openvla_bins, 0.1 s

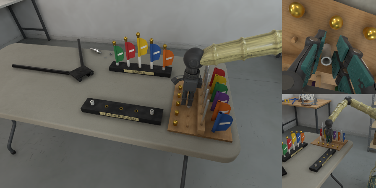R 225 30 851, 5 74 67, 24 -66 71, 22. Camera 1394, -5 -75 -66

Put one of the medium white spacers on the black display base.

128 128 128 128 128 128 0
